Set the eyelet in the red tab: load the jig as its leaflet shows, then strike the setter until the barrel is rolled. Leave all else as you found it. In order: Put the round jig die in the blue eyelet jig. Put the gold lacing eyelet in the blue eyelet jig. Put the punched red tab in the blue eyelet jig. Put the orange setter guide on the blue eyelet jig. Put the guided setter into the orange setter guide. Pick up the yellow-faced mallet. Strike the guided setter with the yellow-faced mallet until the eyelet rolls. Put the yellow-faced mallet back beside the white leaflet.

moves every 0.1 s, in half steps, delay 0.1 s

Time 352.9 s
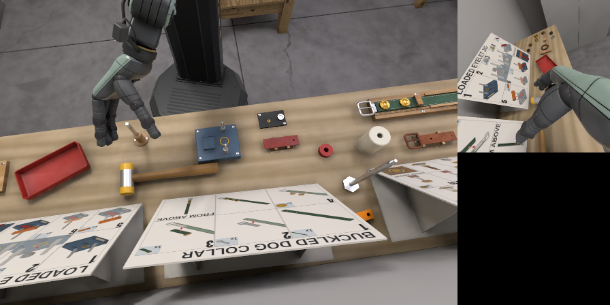C569 R443627311518554418407535502115t519487648i527625649m505626650r484626645e448632432

hold
Rm500498500
Ri497500500m500477498r500488501
Ri495500500m501448482r500451492
Ri493500499m502435455r502430465
Rm502453449r503440438
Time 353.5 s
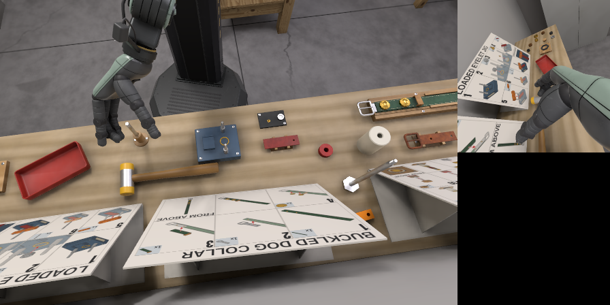C569 R443627311518554418407535502099t519487648i524624649m506586640r483593643e448632432

Rm502479464r504471444
Rm501495486
Rm500498492r500500491
Ri500501500m500500494r500500498
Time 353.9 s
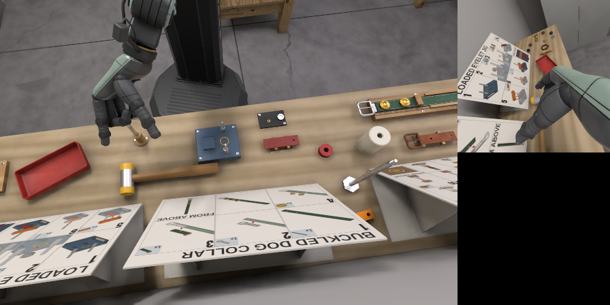C569 R443627311518554418407535502080t520487647i520621650m508552595r487548581e448632432

R508502503503496503500t500503501i500497500
R523508509507492508500t500507501i500494500
R540514513509488511500t500510501i500491500
R553516518513484515500t500511500i500490500
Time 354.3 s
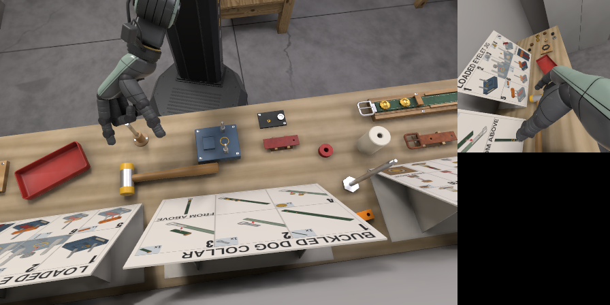C569 R447628313520558421405532500073t520492649i520616650m508553590r487548580e448632433

R561518522517482517500t500510500i500490500
R565520521517480517500t500510500i500489498
R565522521517478517500t500510500i500489492
R566522522517478517500t500510495i501490486
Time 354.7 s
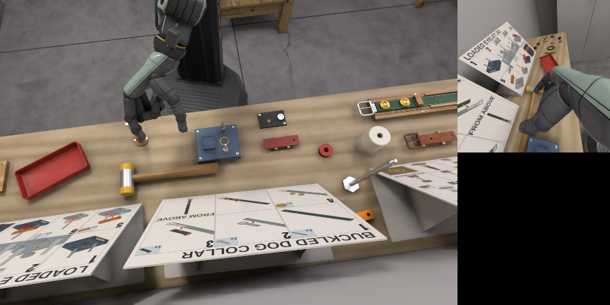C569 R461633318522569431403519489053t520505649i520602649m508553590r487548580e450632433

R568522521518478518500t500511488i501491483
R568522521518478518500t501510484i502491488
R568520521517478517500t501507487i501491494
R568520521517478517500t501507491i501490499
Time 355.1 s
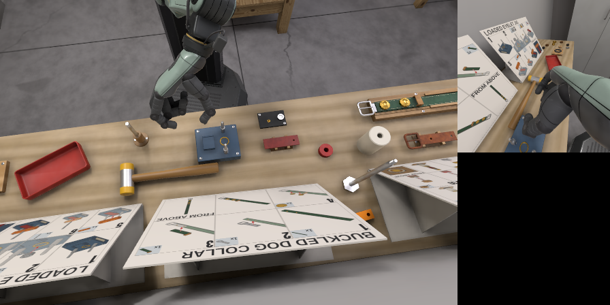C569 R476638324521581445404507475032t521519635i522588631m508553590r487548580e453632432

R566522522518478518500t501508495i500495500
R568522521517478517500t501510497i500496500
R568522521517478517500t500499501i500498499r500500499
R568524521520478517500t500502500i501493497m500500497r500500497
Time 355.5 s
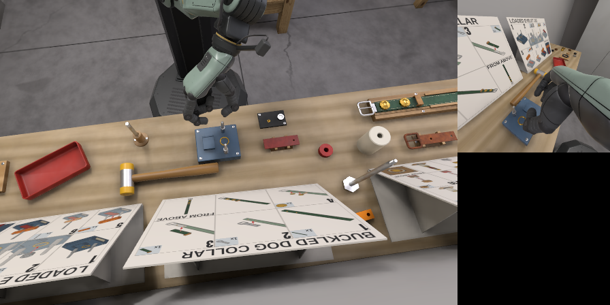C569 R491644329516590459409498459019t522529629i523581630m508553590r487548580e458631429

R568522521520478517500i500499500m501500500r499500500
R569522522517478517500t501505499i500501501m500500501r500500501
R569522522517480517500t501503499i500501501m500500501r500500501
R568522521517480517500t501507498i501495498m500500497r500501497
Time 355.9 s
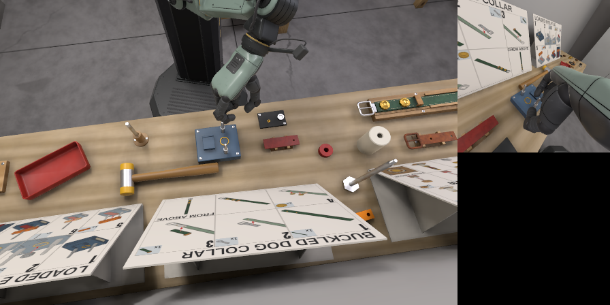C569 R506649335508596474417492444016t522530629i523579630m508552590r487548580e465629426

R568522521517478517500t500502500i500501500m499500500r500501500
R569524522520478517500m500500501r500500501
R569524522520478517500
R569524522517478517500
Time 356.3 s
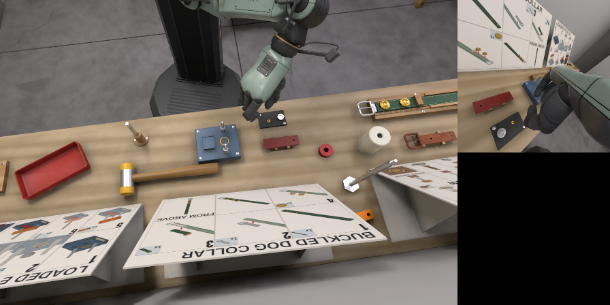C569 R521655341497599488429489430013t522533629i523579630m508552589r487549579e474626423

R562526520516480515500
R551532517513484512500
R533536511508490506500
R515534505504496502500
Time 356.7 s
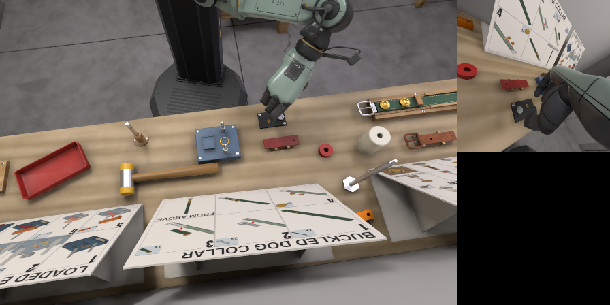C569 R533662345486599497440489420014t522533629i523580630m508552589r487548580e484622420

R503524500
hold
hold
hold
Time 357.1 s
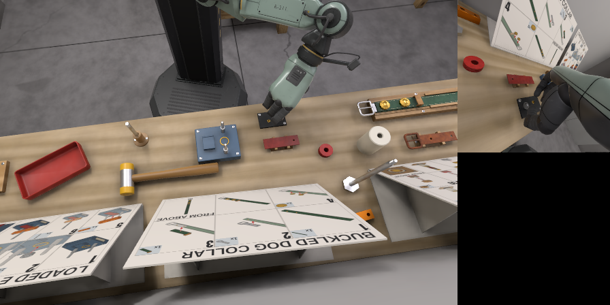C569 R534666346485599498441490420014t522533629i523580630m508552589r487548580e485621420

hold
R500510500
R500520500
R499522498
R499522498
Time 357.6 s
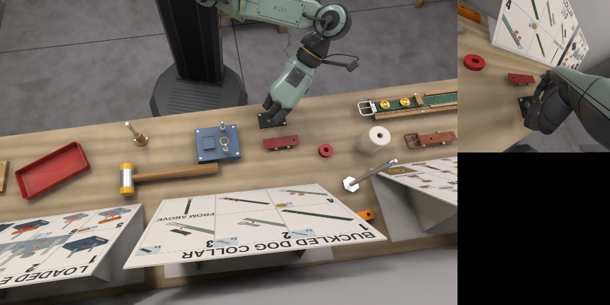C569 R534668346486599498441490420014t522533629i523580630m508552589r487548580e485622420

R497520500
R498516501
R500510500
hold
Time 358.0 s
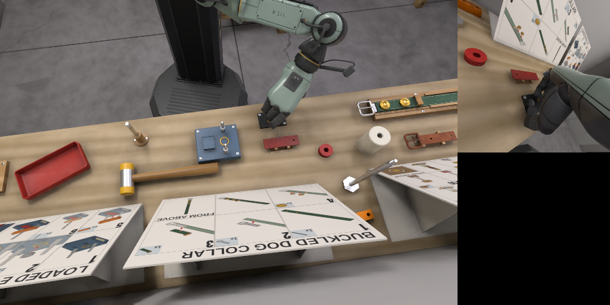C569 R534672345486599498441490420014t522533629i523580630m508552589r487548580e484622420

hold
Rt500502500i500499500
Rt500505500i500496501
hold
Ri500495500
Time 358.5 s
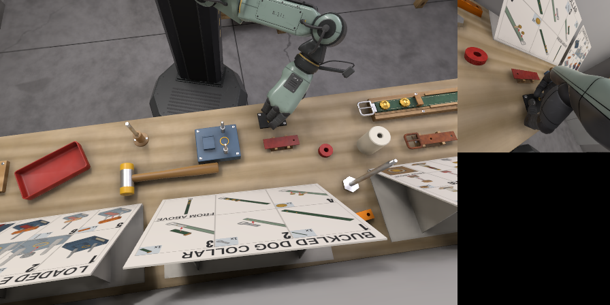C569 R534673345486599498441490420010t522536629i523578631m508552589r487548580e484622420

Ri501494500
Rt500501500i501494500
Rt500502500i501495500
Rt500502500i501494500
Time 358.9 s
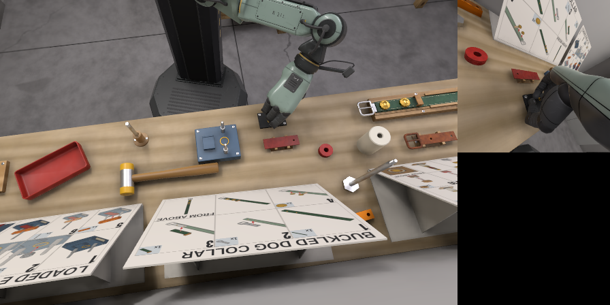C569 R534673345486599498441490420005t522538629i524571631m508552589r487548580e484622420

Rt500499499i500499499
Rt500501499i500497498m500500498r500500498
Rt500502498i500497497m500499496r500500496
Rt500504499i500496499
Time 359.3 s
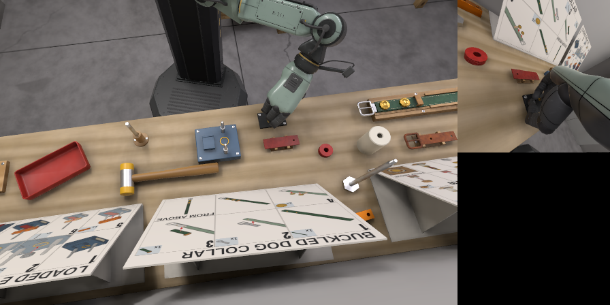C569 R534673345486599498441490420004t522538628i524570631m508553588r487549579e484622420

Ri501495498m500500496r500500496
Rt501505498m500500496r500500497
Rm500500496r500500497
R500498500m500500496r500501497
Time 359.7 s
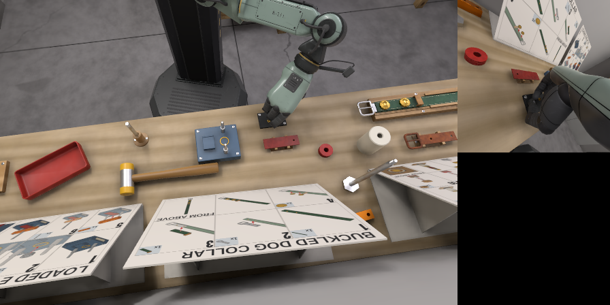C569 R534673345486599498441490420004t522538629i524570631m508552583r487549574e484622420

R500486500
R500468500m500500496r500501497
R496446498
R489434493m500501497r500501497
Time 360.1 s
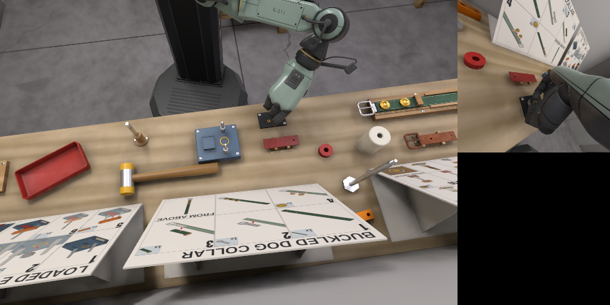C569 R534668345486599498441490420004t523538629i524570631m508552579r487550570e484622420

R467440483
R444454472
R423476463m500501499r500501499
R414492458
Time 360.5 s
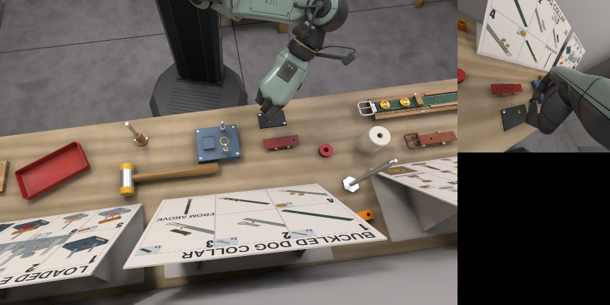C569 R525656341486599498441490420004t523538629i524570631m508553577r487551568e482623419

R412500459
R414500458498500501500
R414500458
R418504460
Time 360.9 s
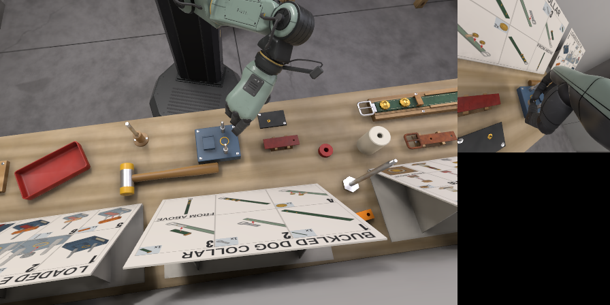C569 R505655331486599498441490420004t523538629i524570631m508554576r487551568e472626418

R436522468
R459538480
R479540491
R496532498
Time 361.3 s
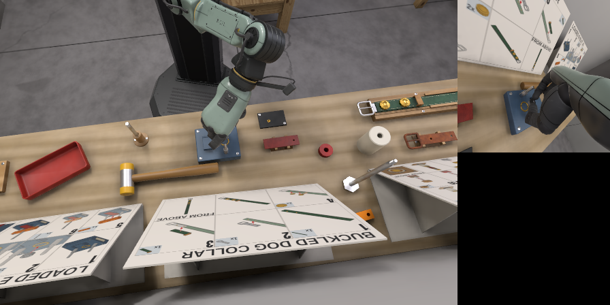C569 R493661325486599499441490420004t523538629i524570631m508554576r487551568e465628419

R500516500
R500506500
R500500500
hold
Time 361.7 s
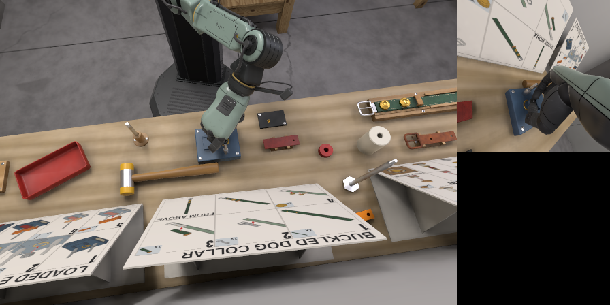C569 R493664324485599498441490420004t523538629i524570631m508554576r487551568e464628420

hold
hold
R501504502494500502500
R501508502490500506500
R500508503
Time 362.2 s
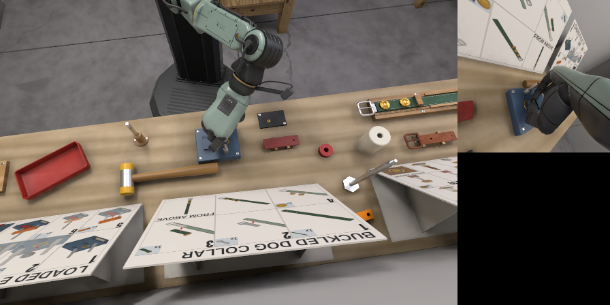C569 R493665325484599495441487420004t523538629i524570631m508554576r487551568e464628420

R501506502
R500506500
R499506498
R500504500
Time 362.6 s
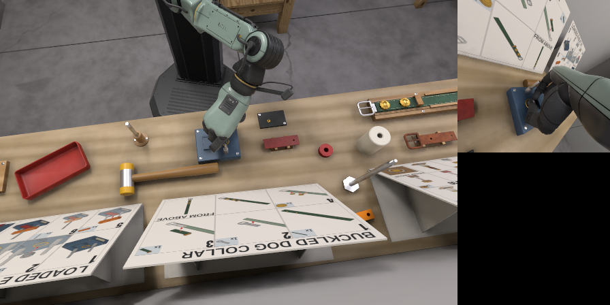C569 R493666325483598493442484420004t523538629i524570631m508554576r487551568e464628422

R501502502
R501502502
R501502502
hold
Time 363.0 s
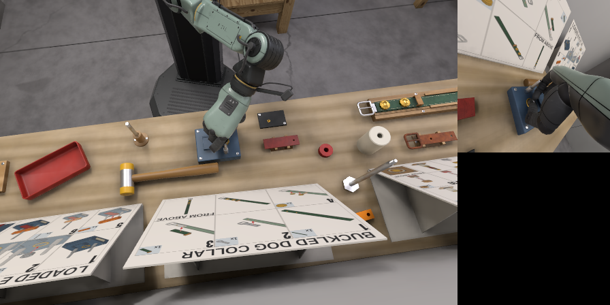C569 R493667325483598493442484420004t523538628i524570631m508554576r487551568e464629422

Rt500503499i501496498
Rt500501500i500499500
Rt500499500i500501500
hold
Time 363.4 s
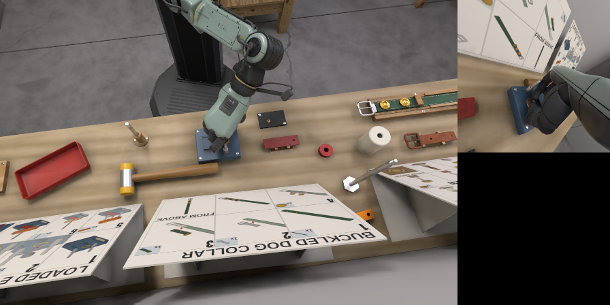C569 R493667325483598493442484420004t523539628i524570631m508554576r487551568e464629422

Rt500498500i500501500
Rt500498500i500501500
Rt500498500i500502500
Rt500499500i499503499m500499502r500499502
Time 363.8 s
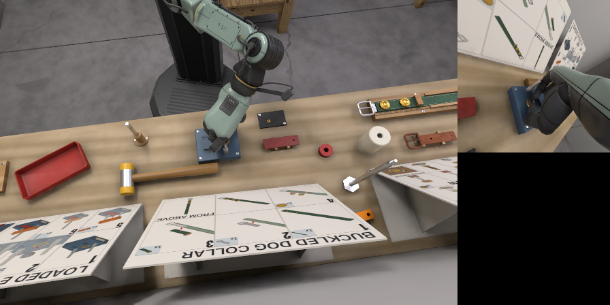C569 R493667325483598493442484420007t523537628i524571631m508554576r487551568e464629422

Ri499504499m500499507r500498506
R498498501t500497500i499506499m500498509r500499506
R500498503t500498500m500499509r500499507
R501498502i500503500m500500507r500499506
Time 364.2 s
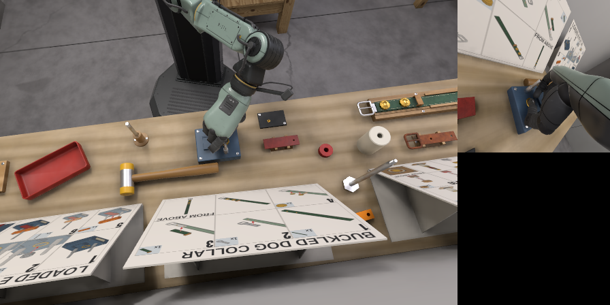C569 R493667325483598493442484420010t522535628i523577630m508552584r487550573e464629422

R501496502r500499505
Rr500499503
hold
Rm500500501r500500501
hold
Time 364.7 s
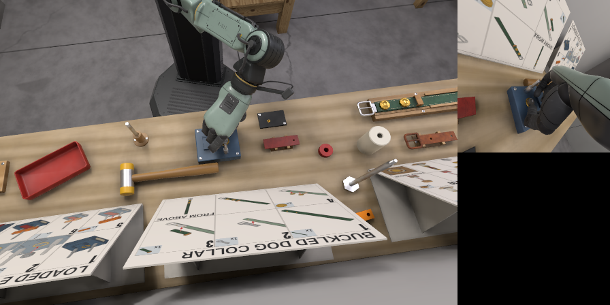C569 R493666325483598493442484420012t522534628i524578630m508552589r487548579e464629422

hold
R500480500t500501500i500499500
R505462503t500503499i500497499m500500497r500500497
R533470517500502497500t500503500i500498500m499500500r500499500
R560488533502506496500t500504501i500496501m500500501r500500501
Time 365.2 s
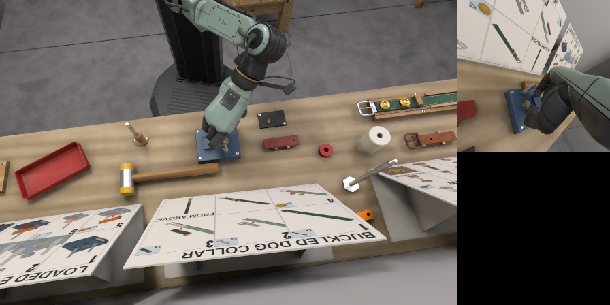C569 R494661326483598493441484421010t522536628i524577630m508552588r487549578e464628422

R575496541500508494500t500503501
R582498543500508494500
R582498543503508495500t500500499i500498499m500500499r500500499
R576500543505506493500t500498500i500499500m500501500r500500499
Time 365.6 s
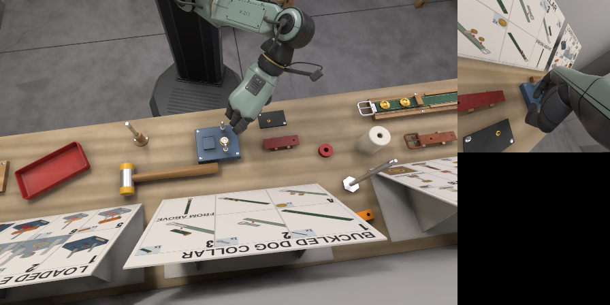C569 R511660336487599494436487424005t523539629i524574631m508552590r487548580e471627421

R565508536502506493500i500499500
R552518529503506495500t500501499i500497499m500500499
R530526516t500502500i500500499m499500500r500500501
R510528505i500501500
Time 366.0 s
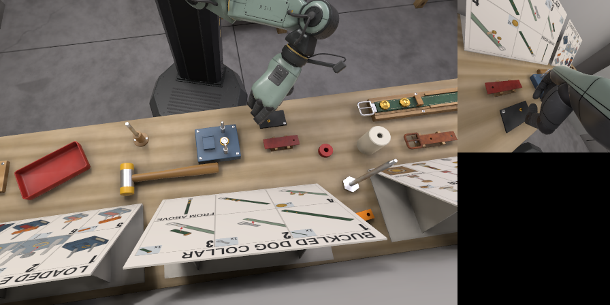C569 R525663343490599496433491427005t523538628i524572630m508553589r487548579e479624420

R500518500m500500501
hold
R500500500499500498500
hold
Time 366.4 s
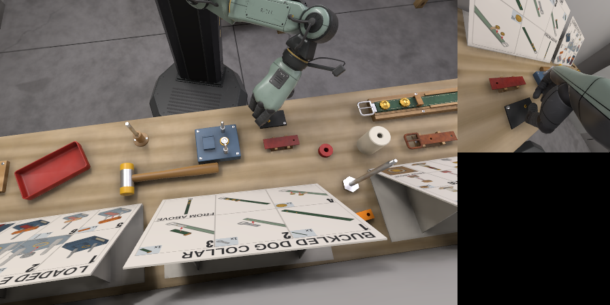C569 R525666343491600497433491427004t523539629i524573631m508553590r487548580e479624421

hold
hold
R500508500
R500518500
R500524500
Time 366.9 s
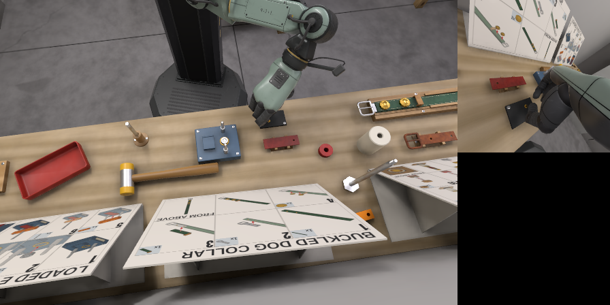C569 R525667343491600496433491427004t523539629i524573631m508553590r487548580e479624421

R500522500
R500520500
R500516500
R500508500
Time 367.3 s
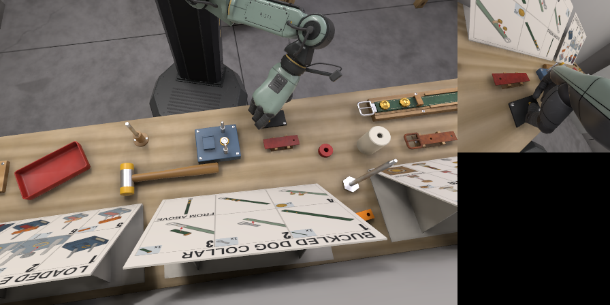C569 R525672343491600496433491427004t523539629i524573631m508553590r487548580e479624421

hold
hold
R500500500t499503500i500497500
Rt500505500i501495500
hold
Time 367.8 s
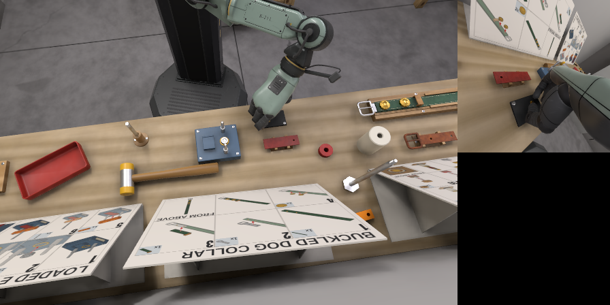C569 R525673343491600496433491427004t522540629i524573631m508553590r487548580e478624421

Rt500504500i500495500
Rt500503500i500495500
Rt500503500i500495500
Rt500504500i501496500
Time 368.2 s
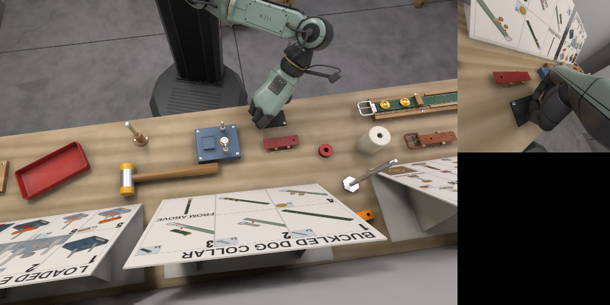C569 R525673343491600496433491427000t522545629i525567631m508552590r487548580e478624421

Rt500504500
Rt500500499i500499499
Rt500502498i500496498m500500497r500500497
Rm500499496r500500496
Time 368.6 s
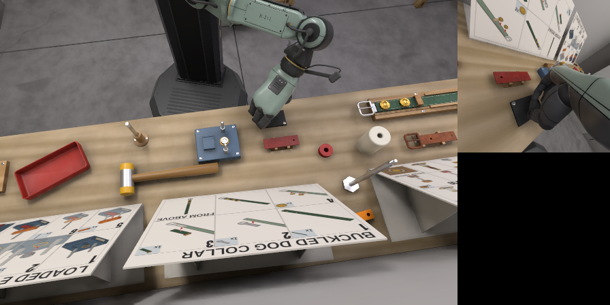C569 R525673343491600496433491427000t522547629i525564631m508552590r487548580e479624421

Rt501504498i501496498
Rt501503498m500500496r500500496
R500492500t500502499i500498499m500500496
R500476500r500501497
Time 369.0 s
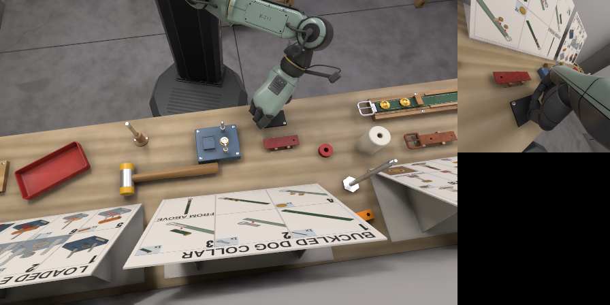C569 R525673343491600496433491427000t522547629i525563631m508552585r487549576e478624421

R499456498m500501498
R495436497m500501499
R477432488
R451444474
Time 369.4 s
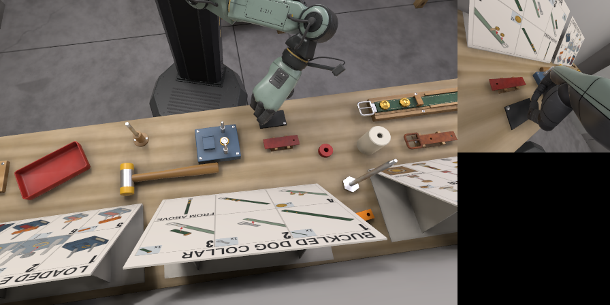C569 R525666343491600496433491427000t522547629i525563631m508553582r487549573e479624421

R431466462t501503499i501497499
R417486455i501497498r500500499
R411498452m500500499r500501499
R411500452t500504498i500496498m500500498r500501498
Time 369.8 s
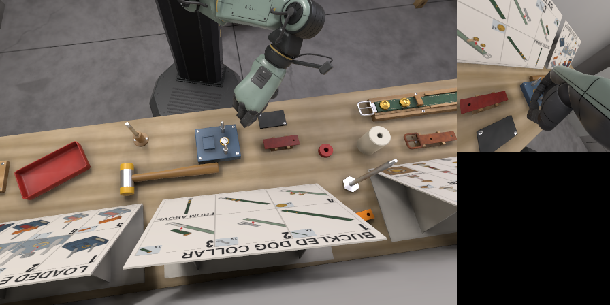C569 R511655335491600497433492427000t522547629i525563631m508553582r487549573e473626419

R424512460m500500497r500501498
R446530470
R469540482r500500499
R488538492m500500499r500500499
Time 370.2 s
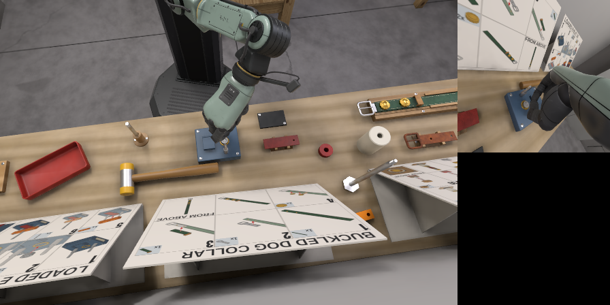C569 R495658326491600497433492427000t522547629i525563631m508553579r487551570e466627418

R497526500
Ri501497498
R500502500t500503499m500500501r500500501
R500500500500500500500m500500502r500499502
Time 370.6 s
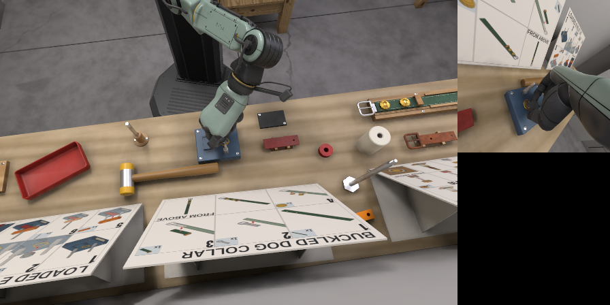C569 R493664325491600496433491427000t522547629i525563631m508553578r487551569e465628420

Ri500498499m500500503
Rr500499502
Rm500500502
hold
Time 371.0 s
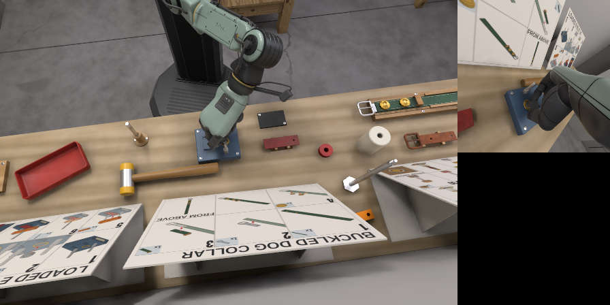C569 R493664325491600497432491427000t522547629i525563631m508553581r487550572e465628419

Rr500500501
R500502500
R502504499
R502506499
R500506500
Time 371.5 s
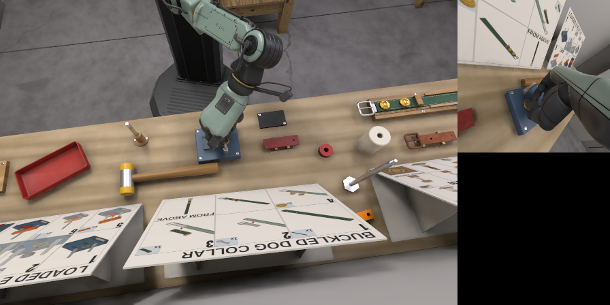C569 R493665325491600496432491427000t522547629i525563631m508553582r487549573e465628419

R498506501
hold
R500504500
hold
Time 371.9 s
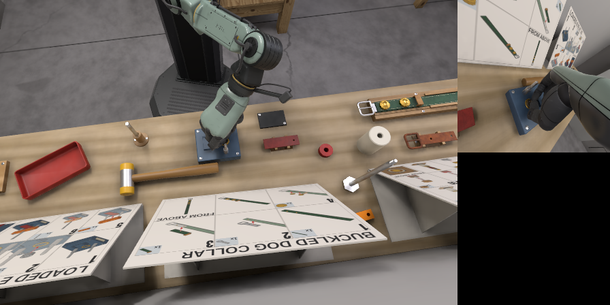C569 R493666325491600496433491427000t522547629i525563631m508553582r487549573e464628420

R500500500t500501499i500500499m500500503r500499503
Rt501500500i500501500m500499504r500499505
Rt500497500i499504500m500500506r500499505
Rt500493500i499507500m500499504
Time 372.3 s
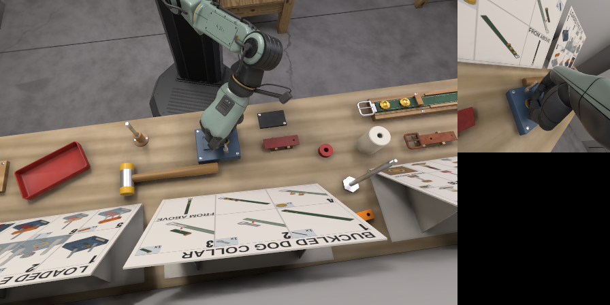C569 R493666325491600496433491427000t522547629i525564631m508552584r487549576e464628420

Rt500493500i499508500m500500503r500500502
hold
Rm499501501
hold
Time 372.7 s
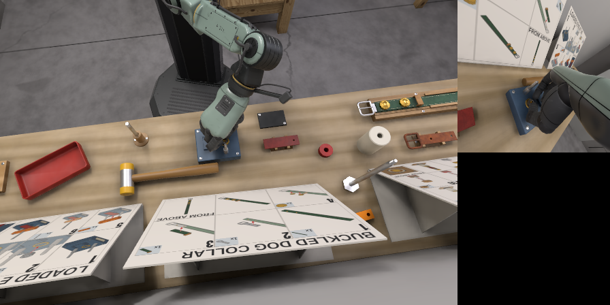C569 R493666325491600496433491427003t522540629i524572631m508552589r487548579e464628420

hold
hold
R500478500
R503456500500498497500
R511444498498488491500
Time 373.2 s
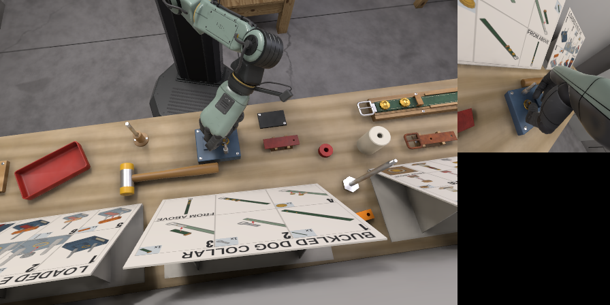C569 R493663325491600496433491427004t522539629i524573631m508553589r487548579e465628419

R520442499497480487500
R524444500497478484500
R523450499498480483500
R519460497498484486500
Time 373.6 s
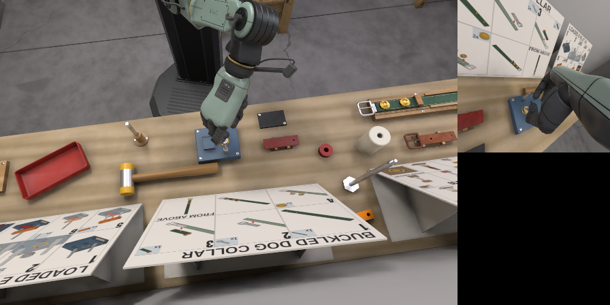C569 R498650325502600494443496418004t522540629i524573631m508553589r487548579e464628420

R514470498499488490500
R507484499499494496500
R503494500499498498500
hold
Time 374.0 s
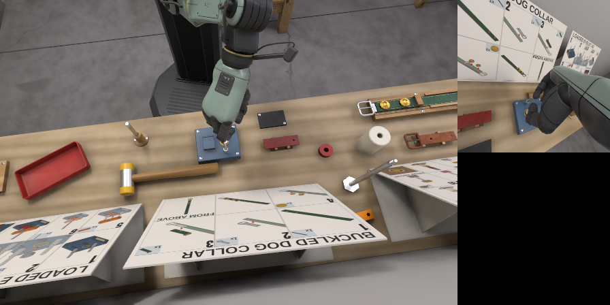C569 R501645324509599493449499414004t522540629i524573631m508553589r487548579e463628419

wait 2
Rt500497505i498505507
Rt500487515i496521517
Rt502463520i496540518
Rt499458514i497540509
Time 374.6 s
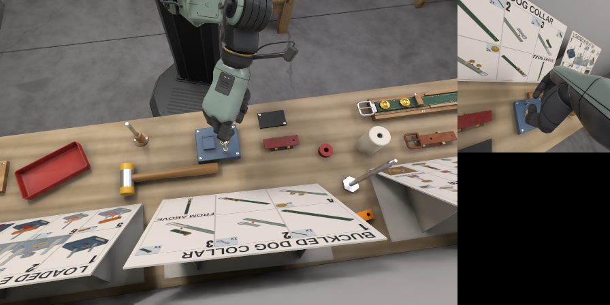C569 R501645325509599493449499414012t522535635i522580640m508553589r487548579e463628419

Rt499468505i500530500
Rt497482499
Rt498490498
hold
